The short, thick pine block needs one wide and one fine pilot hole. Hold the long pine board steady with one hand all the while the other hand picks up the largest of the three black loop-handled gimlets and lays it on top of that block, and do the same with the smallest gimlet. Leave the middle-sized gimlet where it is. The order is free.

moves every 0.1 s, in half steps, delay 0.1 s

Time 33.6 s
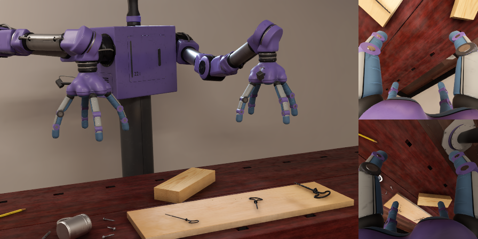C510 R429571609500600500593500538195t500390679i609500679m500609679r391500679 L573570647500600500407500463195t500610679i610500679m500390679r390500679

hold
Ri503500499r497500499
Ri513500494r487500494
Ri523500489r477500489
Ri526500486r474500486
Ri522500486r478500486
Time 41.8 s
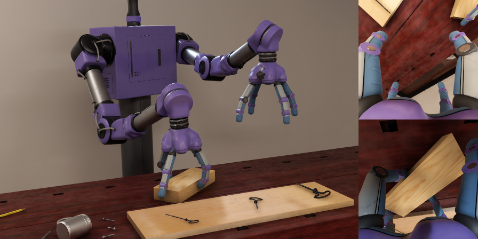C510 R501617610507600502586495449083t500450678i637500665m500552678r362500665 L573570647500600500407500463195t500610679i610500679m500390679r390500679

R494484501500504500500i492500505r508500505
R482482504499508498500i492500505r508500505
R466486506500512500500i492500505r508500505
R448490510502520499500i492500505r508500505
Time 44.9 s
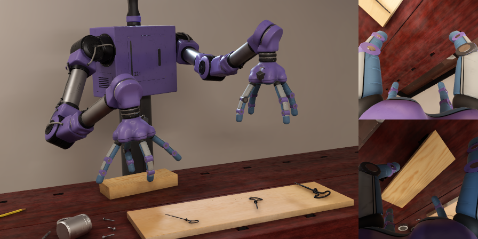C510 R466607612513599498544492411141t500419679i642500661m500580679r361500663 L573570647500600500407500463195t500610679i610500679m500390679r390500679

R551450432501524471500i503500498r496500496
R553460431501522471500i502500499m500512499r499500499
R555468430498522470500t500497500r498500498
R557476430497524469500r497500497
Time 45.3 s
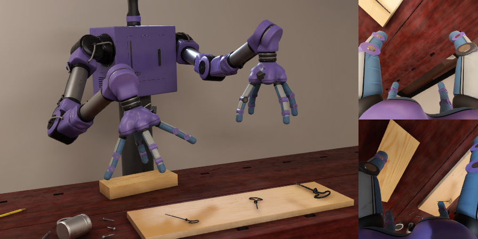C510 R477596598532595496527487405195t500391679i646500657m500609679r357500661 L573570647500600500407500463195t500610679i610500679m500390679r390500679

R556482428495524469500r496500496
R557484425495524469500
R558482427494522470500
R558480427494522470500
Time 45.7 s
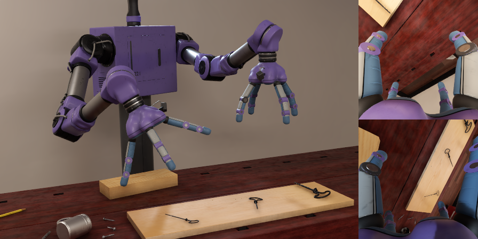C510 R490592582550586488507482402195t500390679i646500658m500609679r357500661 L573570647500600500407500463195t500610679i610500679m500390679r390500679

R555478426494522470500
R555476426493524468500
R554478429493524468500
R553480431494522470500
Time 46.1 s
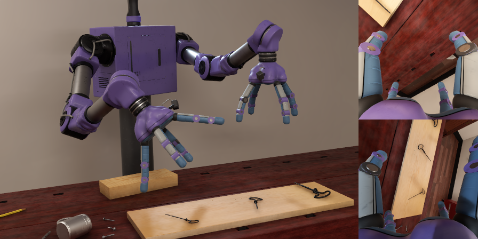C510 R502586566564573476487479403195t500390679i646500658m500609679r357500661 L573570647500600500407500463195t500610679i610500679m500390679r390500679

R554482433495522469500
R554484433495524469500
R554486433494524470500
R554484433492524471500
